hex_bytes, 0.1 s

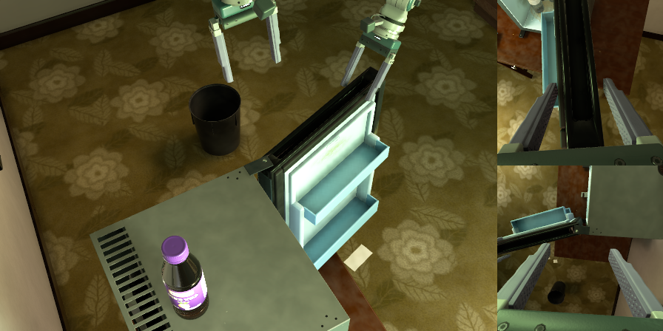R -35 706 770, 9 99 -9, -90 5 -43, 80. L 196 1013 1007, -40 82 -41, -71 0 71, 62. Camera 1507, -5 79 61, 100 6 0

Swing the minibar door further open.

8008008008008008000008018A97FA8487E878D399
